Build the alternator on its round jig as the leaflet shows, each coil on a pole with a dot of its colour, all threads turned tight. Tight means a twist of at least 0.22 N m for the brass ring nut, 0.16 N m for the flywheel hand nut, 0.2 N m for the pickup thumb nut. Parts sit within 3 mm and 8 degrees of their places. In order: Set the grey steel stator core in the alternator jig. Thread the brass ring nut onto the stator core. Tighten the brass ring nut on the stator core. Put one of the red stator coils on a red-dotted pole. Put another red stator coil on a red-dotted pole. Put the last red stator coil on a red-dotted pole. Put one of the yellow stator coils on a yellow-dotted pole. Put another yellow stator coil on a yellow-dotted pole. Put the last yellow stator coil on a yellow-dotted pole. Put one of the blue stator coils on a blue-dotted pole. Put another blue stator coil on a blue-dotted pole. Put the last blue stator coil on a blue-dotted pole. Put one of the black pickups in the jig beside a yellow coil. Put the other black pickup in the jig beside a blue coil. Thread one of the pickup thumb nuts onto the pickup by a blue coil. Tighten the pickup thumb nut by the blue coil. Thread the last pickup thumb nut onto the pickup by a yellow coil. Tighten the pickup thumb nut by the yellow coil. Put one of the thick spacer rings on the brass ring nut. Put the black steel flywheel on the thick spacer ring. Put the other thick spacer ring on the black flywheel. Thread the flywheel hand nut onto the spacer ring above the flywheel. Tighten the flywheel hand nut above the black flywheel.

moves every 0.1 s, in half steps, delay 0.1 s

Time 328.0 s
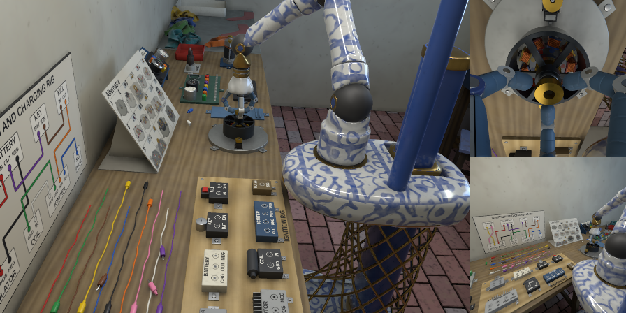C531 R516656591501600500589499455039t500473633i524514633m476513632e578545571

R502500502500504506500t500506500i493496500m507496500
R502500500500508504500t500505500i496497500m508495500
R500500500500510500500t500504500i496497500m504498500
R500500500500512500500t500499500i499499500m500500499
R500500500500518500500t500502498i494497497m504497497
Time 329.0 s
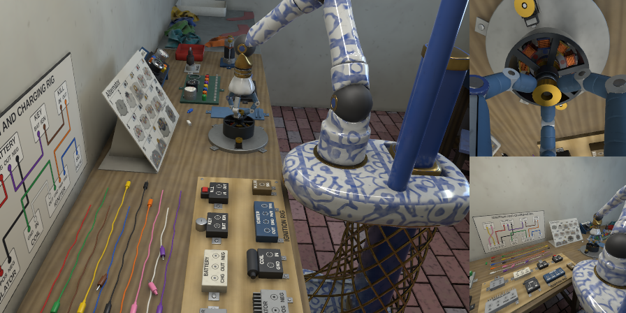C531 R516656591498600500561501421027t500478632i518510632m482511632e576542568

R500498500498602500500t500505497i491496495m509494495
R500498502498606500500t500507497i490495494m510493494
R500498502500608500500t500507496i489495493m510493493
R500498502500608500500e483492481
R500498500500608500500m510492493
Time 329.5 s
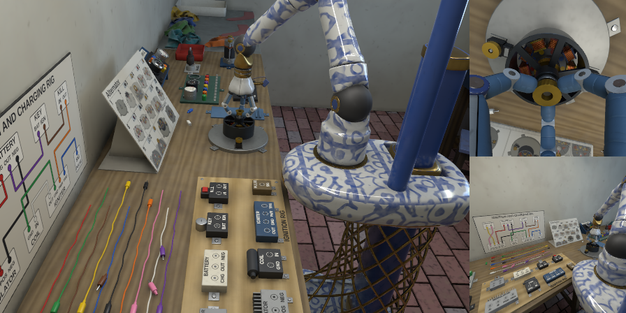C531 R516656591499600500470500405026t500478632i518510632m482511632e571539561

R502498502500606500500
R502498502500606500500t500506497
R502498500498608500500
R502498500498606500500
R502498502498608500500
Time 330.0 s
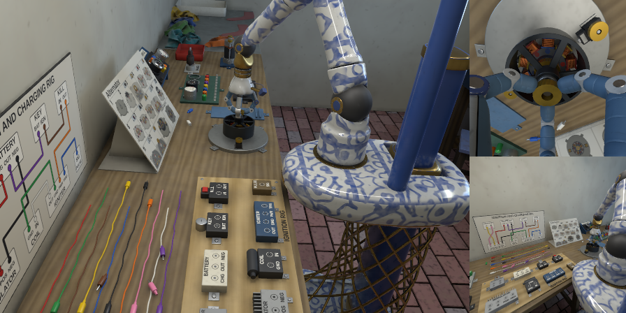C531 R516656591498600500404499473026t500478632i518511632m482510632e565538556

R502498500500606500500
R502498500500606500500
R502498500498606500500
R502498500498608500500
R502498500498608500500
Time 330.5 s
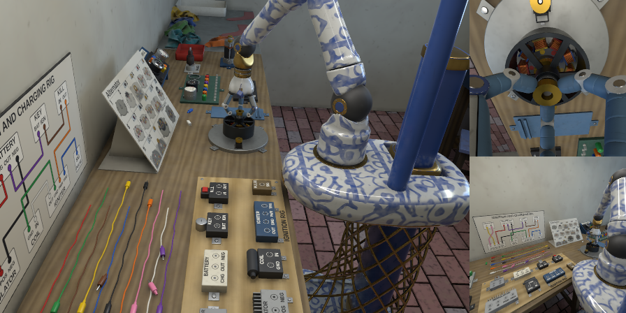C531 R516657592498600500425499566026t500478632i518511632m482510632e560537551

R502498500500606500500
R502498500500606500500
R502498498498608500500
R502498498498606500500i490493493e489500487
R502498498500606500500
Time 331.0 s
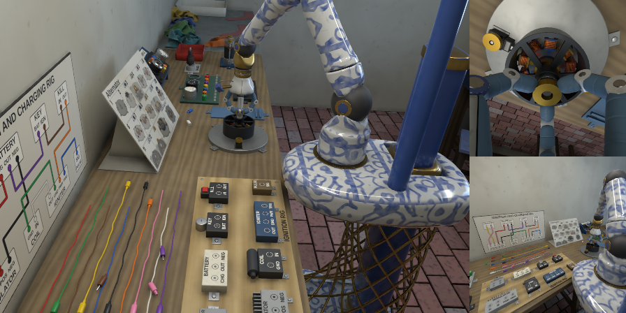C531 R516657592499600500514500599026t500478632i518511632m482510632e555537546

R502498498500606500500
R500500498498606500500
R500500498498606500500
R500498498500608500500
R500498498500606500500
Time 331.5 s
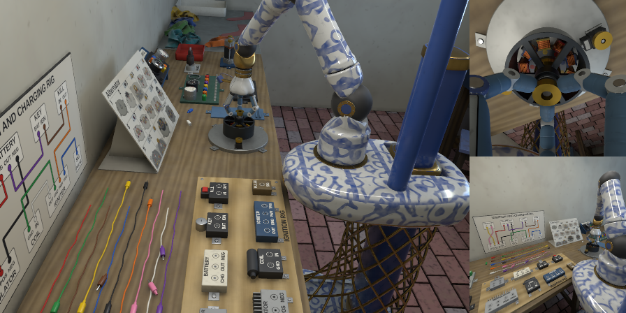C531 R517657592498600500590502543026t500478632i518510632m482510632e550538542

R500500500498608500500
R500500500498608500500
R500498500498606498500
R498498500498606498500
R498500500500606500500
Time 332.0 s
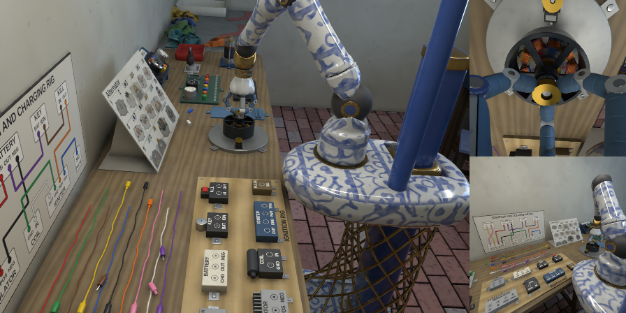C531 R517657592498600500585501448026t500478632i518510632m482510632e544540536

R500500500500600500500
R500498502498564500500e474514480
Ri490495494
hold
hold
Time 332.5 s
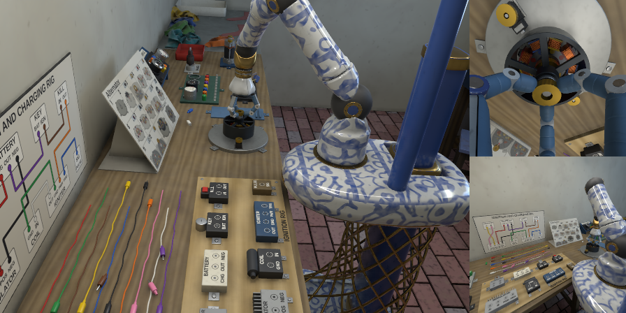C531 R517657591498600500542501409026t500478632i518510632m482510632e538543531

R498498500502502496500t500503498i495497497m506497497
R498498500502498494500t500499500i500499500m501500500e485510485
R498498502502456496500i501500500m499500500e494504496
R500500502500410498500t500498500m499500500
R502500502498386500500t500498500i501500499m498501500
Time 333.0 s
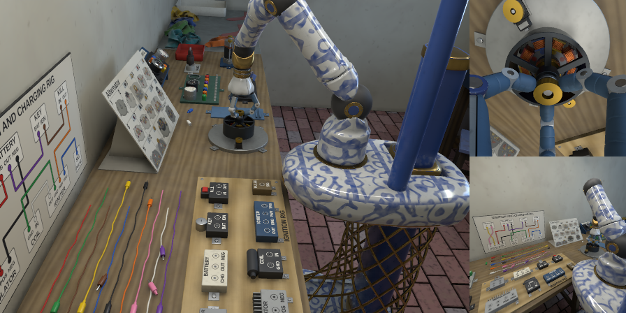C531 R516657592501600501560501420029t500477632i520511633m480510632e537544529

R500500500498382500500t500497500i502501499m498502499
R500498500500380500500t500497500i503502499m497502499e534484528
R500498500500384500500i503502500m497502500
R500498500500384500500
R500500500500382500500i501501501
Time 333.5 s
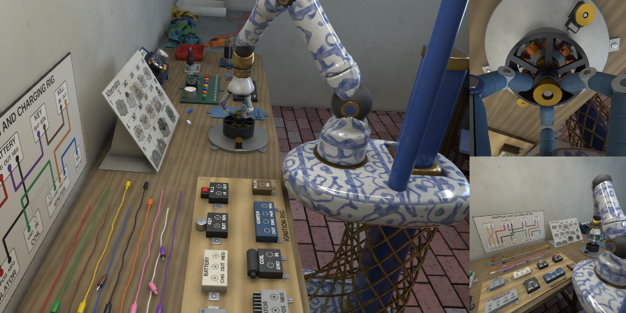C531 R517657592501600501599499516037t500473632i523513632m477512632e544540536

R500500500498384500500m500501501
R500500500498384498500t500500501
R500498500500384500500
R500498500500384500500
R502498500498382500500
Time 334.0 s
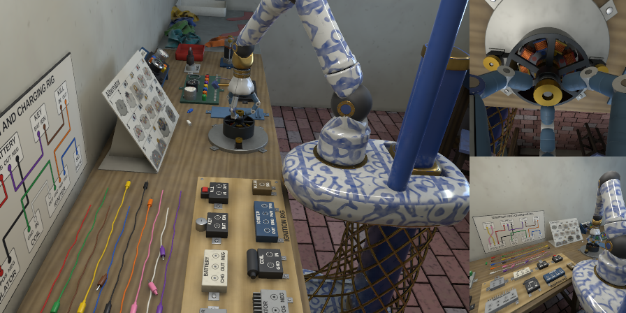C531 R516657592500600501531499595038t500472633i523514632m476513633e550538542

R500500500498384498500
R500500500498382498500
R500500500498384500500
R500500500498384500500e526498526
R500500500500382500500
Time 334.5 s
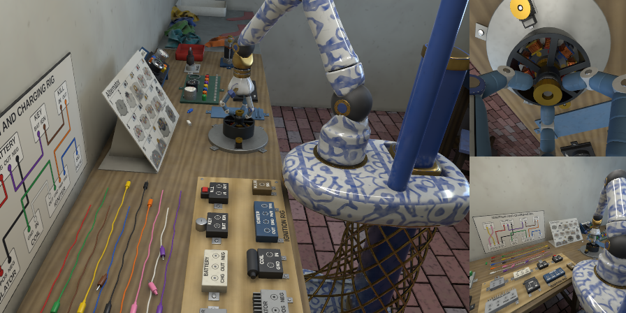C531 R516657592500600501431500572038t500473633i523514632m476513633e556537547

R500498500500382500500
R500498500498382498500
R500500500498384498500
R500500500498384498500
R500500500500382500500
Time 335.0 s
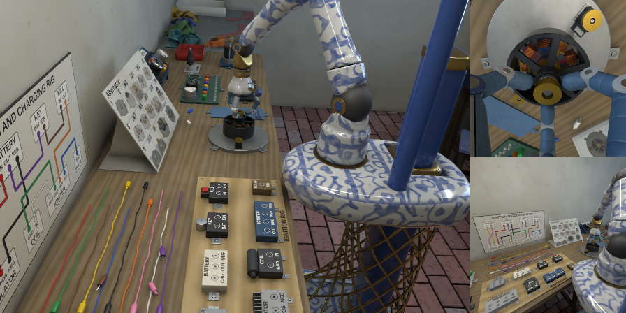C531 R516656592501600501404501472038t500473633i523514632m476513633e562537553

R500500500498382500500
R500500500498384498500
R500500500500384498500
R500500500500382500500
R500500500498382500500e528510530
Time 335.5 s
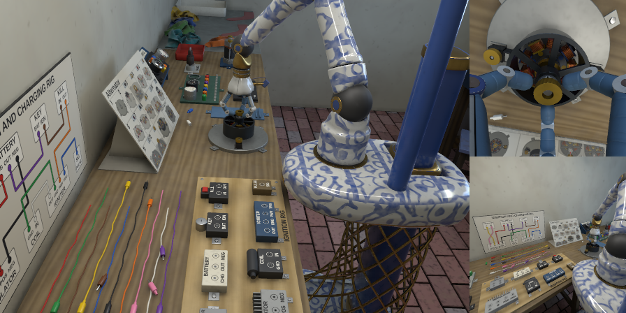C531 R516656592501600501480501402038t500473633i523514632m476513633e567539558

R500500500498382498500
R500500500498384498500
R500500498498384498500
R502500500498390500500e528518532
R500500500498430500500
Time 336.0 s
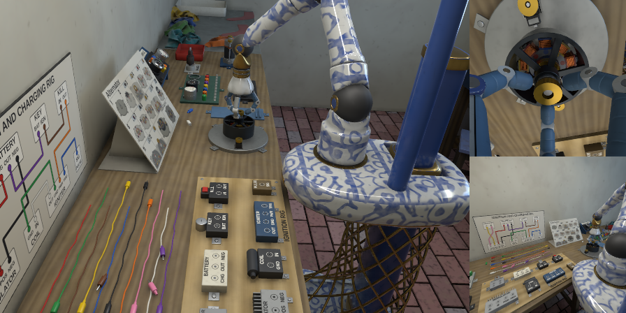C531 R516656591501600501577500437038t500473633i523514632m476513633e573542566

hold
hold
hold
R502500502500502502500t500503500i498499500m503499500e510504505
R500500502498504504500t500505500i496498500m505497500e517506511
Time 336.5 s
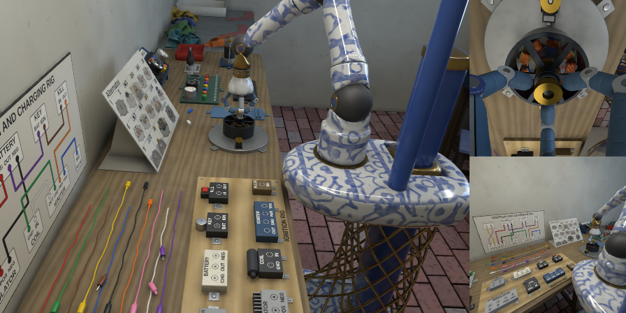C531 R516656592500600501589500454038t500473633i523514632m477513633e576543569

R500498500498508504500t500505500i496498500e513504509
R500500500500510502500t500504500i496497500m505497500
R500500500500512500500t500503500i496497500m500500499
R500500500500518500500t500498500i500499500m501499499
R500500500500528500500t500501498i496498498m506496497
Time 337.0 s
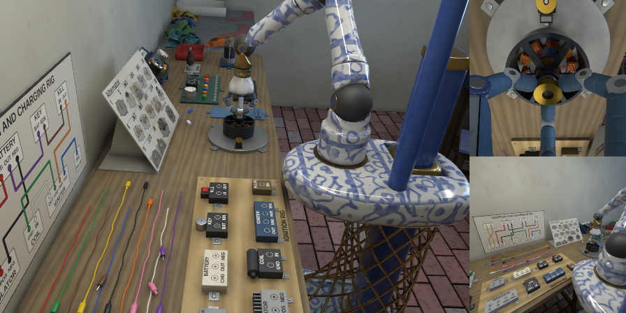C531 R516656592498600500584501446028t500478633i519511633m480512633e578544570

R500500500500540500500t500504496i492496495m510494494
R500500500500560500500t500504497i493497496m508495496
R500500500498578500500t500504498i493497496m508495495
R500498500498592500500t500505498i492496496m509494495
R500498502500600500500t500506497i491496495m510494494
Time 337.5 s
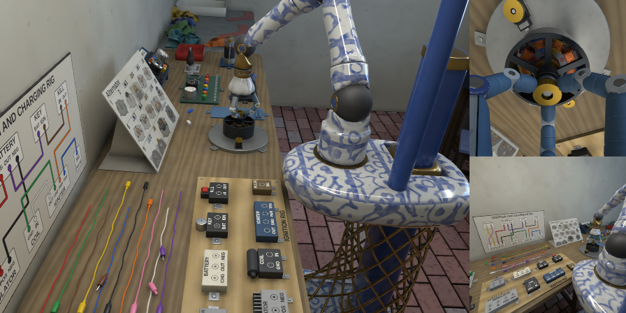C531 R516656592498600500545500411027t500478632i519509632m482511632e575542567

R500498502500606500500i489495494m511493493
R500498500500608500500t500506496i489495493m512493492
R500500500500606500500
R500498502498608500500t500506497
R500498502498608500500
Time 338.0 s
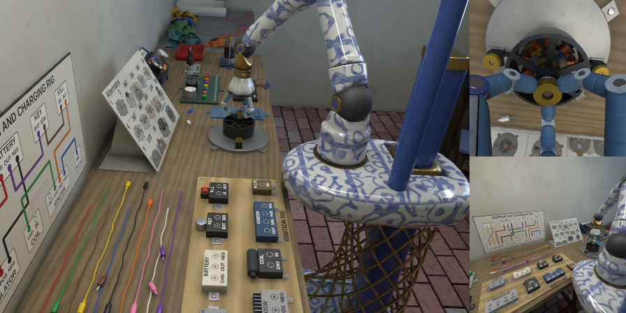C531 R516657592498600500451499413026t500479631i518509632m482511632e569539560

R500498502500606500500
R500498500500606498500m511492493
R500498500498608500500
R502498502498608500500
R502498500498606500500
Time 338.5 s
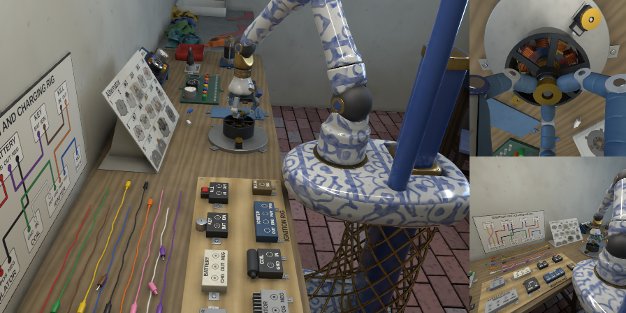C531 R516657592498600500400498494026t500478632i519509632m483511632e563537554

R502498500498606500500
R502498500500606500500
R502498500500608498500
R500498500498606500500
R500498500498608500500
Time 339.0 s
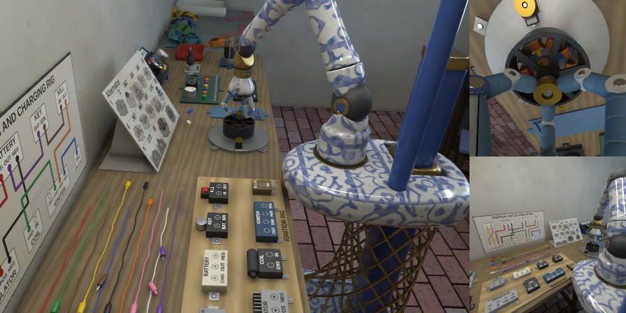C531 R516657592499600500440499580026t500478632i519509632m482511632e558537549

R502498500500606500500
R500498500500606500500
R500498500498608500500
R500498500498608500500e487502487
R500498500500606500500
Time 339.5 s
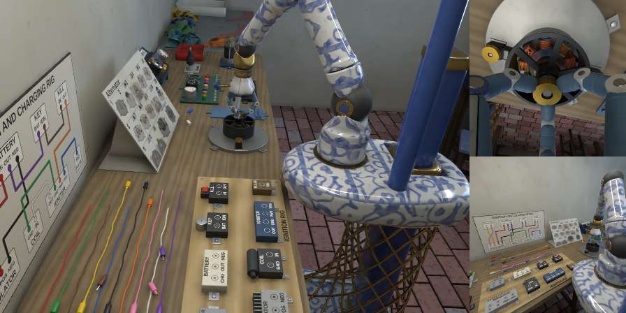C531 R516657592499600499535501594026t500478632i519509632m482510632e553538544

R500498500500606500500
R500500500498608500500
R500500500498608500500
R500498500500606498500
R500498500500606498500
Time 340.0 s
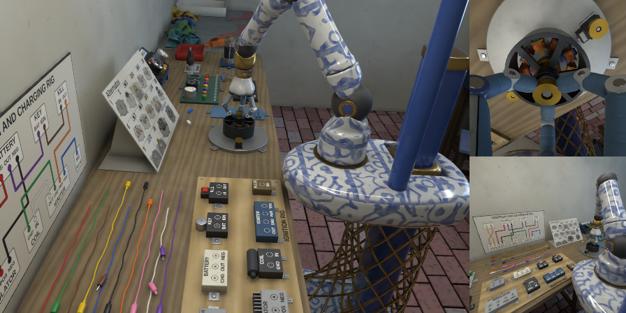C531 R517657592498600500598502522026t500478632i518509631m482510632e548539540

R500500500498606500500
R500500500498608500500
R498500500498608498500
R498498502498606498500
R500500502500598498500e468518472
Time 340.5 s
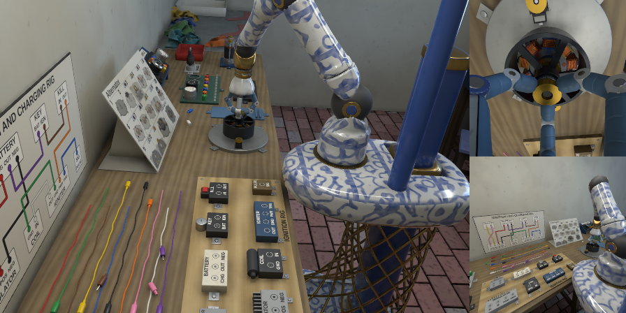C531 R517657592498600500572501430026t500478632i518509631m482510632e541541534

R500500502500562500500
R500498502500524500500
R500498502
Ri490496495m512493492
Rt500505498i492497496m509495494
R500500502500502498500t500502499i497499499m503498498e487508491
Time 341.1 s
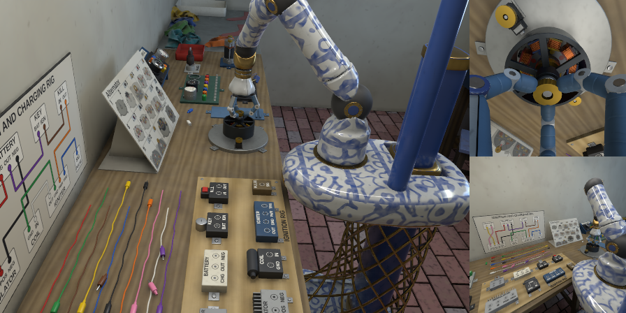C531 R517657592498600500540501409026t500478632i518509632m482511632e537544530

R500500500500498496500t500499500i500500499m499500500e481514483
R500500500500458496500t500498500i501500500e494506494
R500500500500412498500t500498500i501500500m499500500
R500500500500392500500t500497500i502501500m498501500
R500498500500388500500t500495500i504502499m495503499
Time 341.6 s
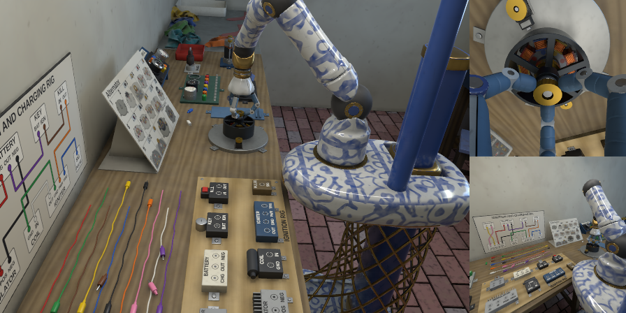C531 R517657592501600500566500425030t500477632i520511632m480511633e536544530

R500498498500388500500t500497500i504503499
R500500500500388500500i502502501m497502500
R500500500498388500500i501501501
R500500500498388500500
R500498500500388500500
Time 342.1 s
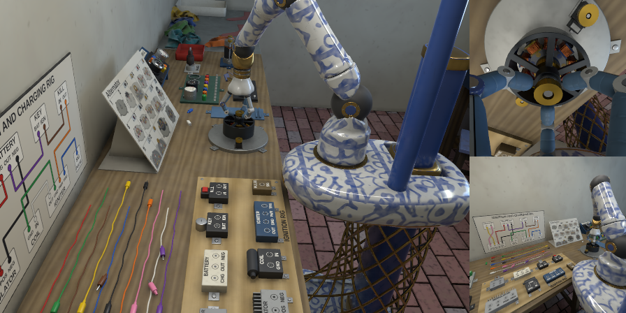C531 R516657591501600500598499519039t500473632i524513632m476514632e543541536

R502498500500390500500
R500500500498388500500
R500500500498388500500
R500500500498388500500
R500500500498388500500
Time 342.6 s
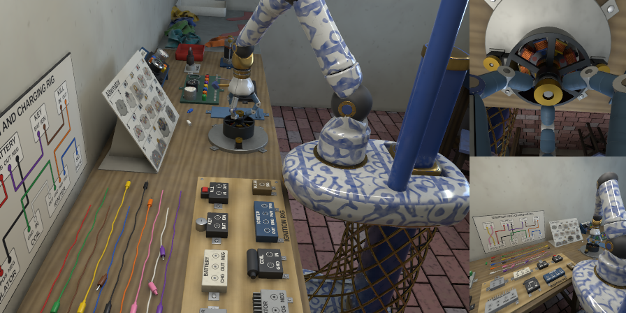C531 R516657591501600501533499594039t500473632i524513632m476514633e549538541

R500500500498388500500
R500498500498390500500
R500498500498388500500
R500500500500390500500
R500500502500390500500
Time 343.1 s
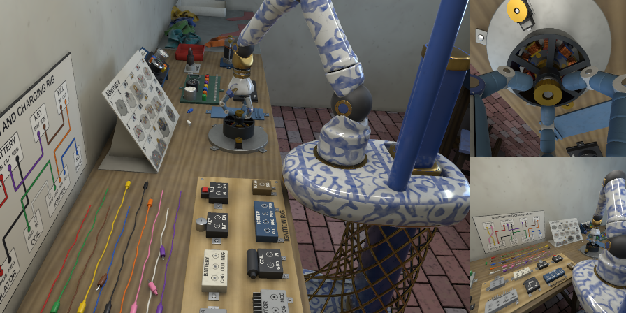C531 R516657591501600500435500576039t500473632i524513632m476514633e555538546

R500500500498388500500
R500500500498390500500
R500500500498388500500
R502500500498390500500
R502500500500388500500e524502524
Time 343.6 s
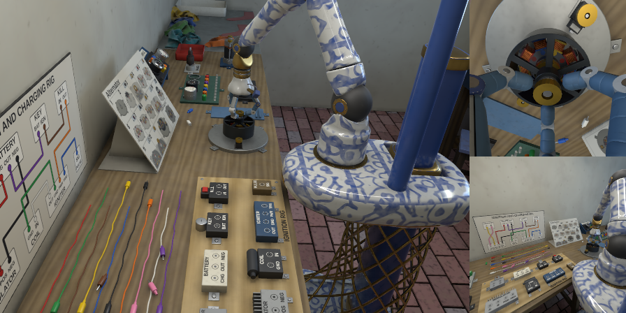C531 R516657591500600500401500483039t500473632i524513632m476514633e560538551

R500500500500388500500
R500500500498388500500
R500500500498390498500
R500500500500396500500
R500500500500434500500
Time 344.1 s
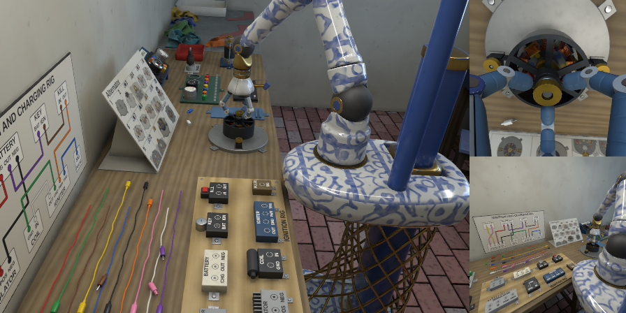C531 R516657591501600500464500407039t500473632i524513632m476514633e566539558

R500500500500476500500
hold
hold
R500500500498502502500t500503501i498499500m503499500
R500500500498504502500t500505501i493496500m507496500
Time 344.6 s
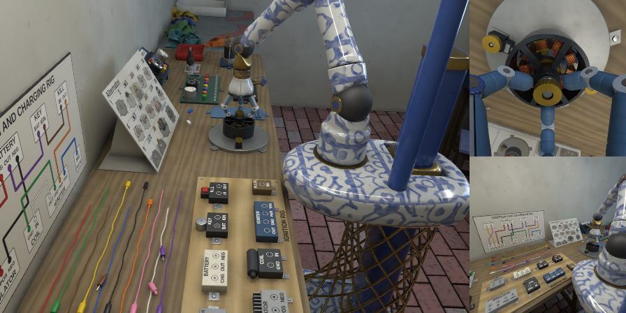C531 R516657592500600500493501400039t500473632i524513632m476514633e567539559

R500500500500508502500i496498500
R500498498500510500500t500504500i496498500
R500498498500512500500t500503500i500501500m500500499
R500500500500518500500t500500498i497498498m503498498
R500500500500528500500t500504496i492496495m508495495
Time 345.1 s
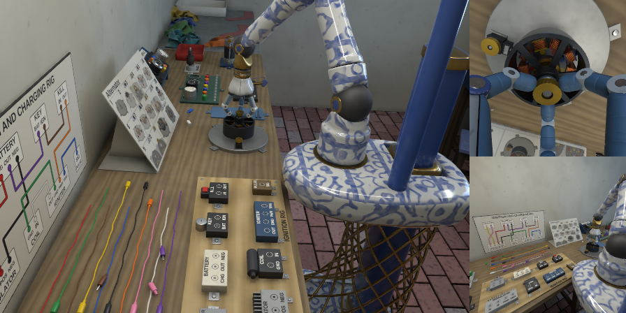C531 R516657591499600500486500401029t500477634i520511633m481511633e567539559

R500500500500540500500t500507495i488493493m512493493
R500498500500560500500t500505497i492496495m508495495
R502498500500578500500i492497496m507496496
R502498500500590500500
R502498500500596500500t500505497i491496495m509495495
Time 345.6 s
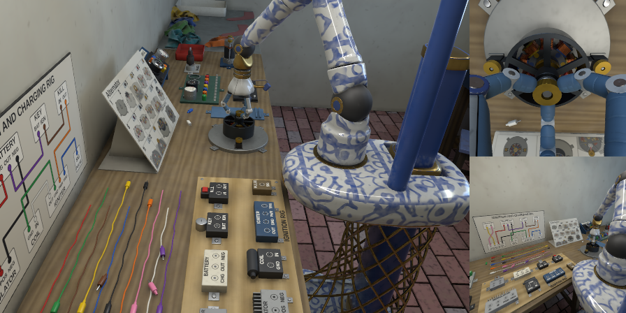C531 R516657591499600500443499418026t500478632i518510632m482510632e565538556

R500498500500600500500t500506496i490494494m511494493
R502498500500602500500
R502498500500602500500
R502498500498600498500m511493493
R502498498498600500500t500506497i489494494
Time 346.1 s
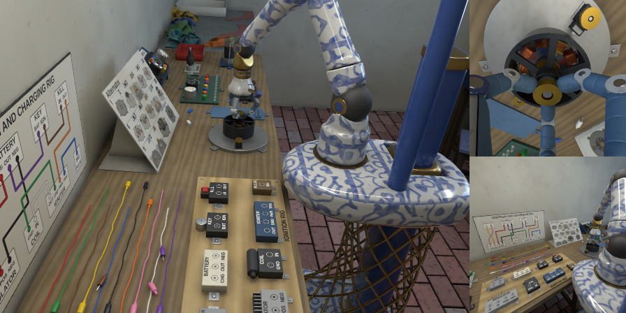C531 R516657592499600500400499496026t500478631i518510632m482511632e560537551

R502498498500602500500
R502498498500602500500
R502498498500600498500
R502498498498600498500
R500498498498600500500
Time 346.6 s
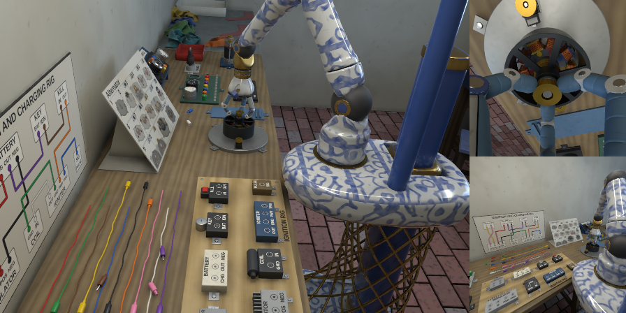C531 R516657592499600500438500578026t500478632i518510632m482510632e555537547

R500498498500602500500
R500498498500602500500
R500498498500600498500
R500498498500602498500
R500498498500602500500
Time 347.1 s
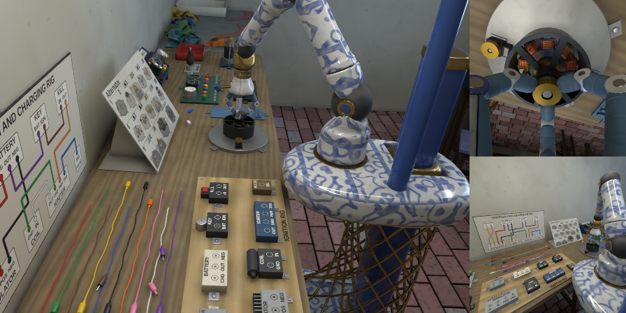C531 R517658592499600499527501596026t500478632i518510632m482510632e550538542

R500498498500600500500
R500498498500600498500e485504485
R498498498500594498500
R498498498500560500500
hold
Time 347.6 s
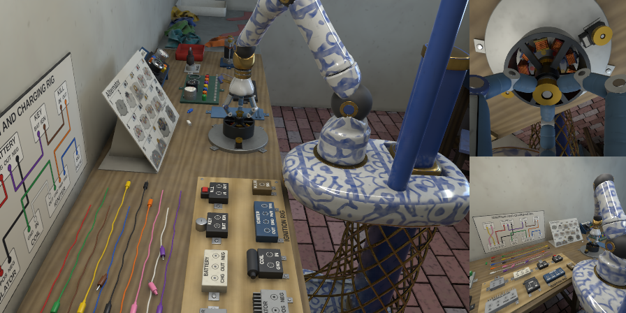C531 R517658592500600500593501537026t500478632i518510632m482510632e545540538

hold
R498498500500500500500
R498498500500502500500t500508496i486494491m511491492
R498498500500514500500t500509495i484493489m513490490
R498498500500528498500
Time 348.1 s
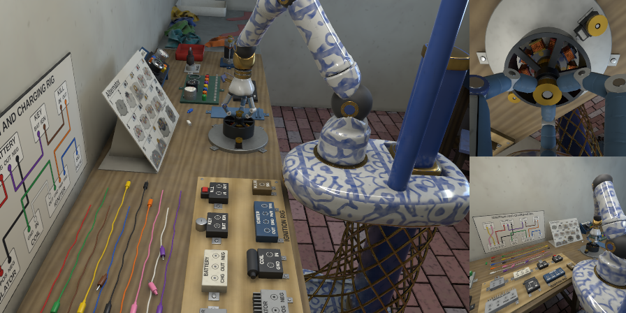C531 R517658592499600500596501527026t500478632i519509632m483511632e544540537

R498498500502536498500m514489489
R498498498502538500500
R498498498500538500500
R498498500500538500500
R498498500500538500500i483496490m512487490
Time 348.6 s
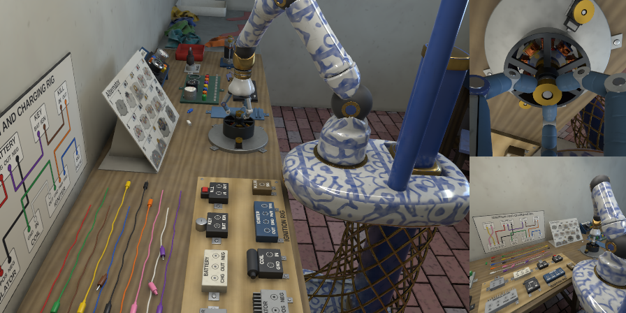C531 R517658592500600500600500496026t500478632i519507632m484512632e542541535

R498498500500536500500
R498498500500538500500m511485490
R498498500500538498500
R498498500500538498500
R498498500500536500500
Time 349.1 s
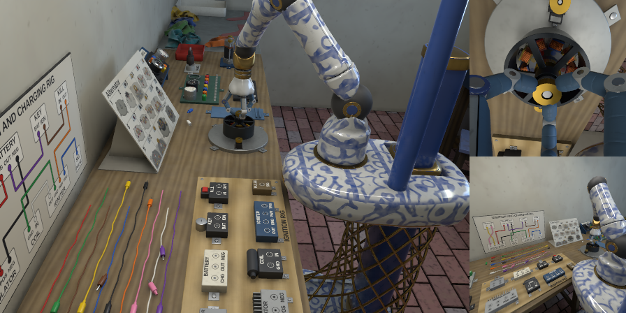C531 R517658592500600500593500462025t500479632i519507631m484512632e540542533

R498498500500528500500t500509495i483498490m511485490
R500498500500518500500
R500500500500496500500
hold
Ri482499490
